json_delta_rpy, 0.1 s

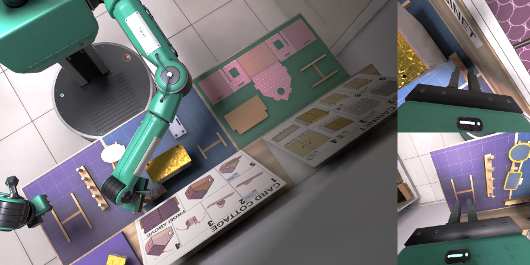R 584 -294 196, -1 0 -100, 0 100 0, 15. L 712 -5 73, 24 24 -94, 72 -70 1, 20. Base. Camera 821 137 1288, -17 10 -98, 53 85 0

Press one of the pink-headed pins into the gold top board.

{}
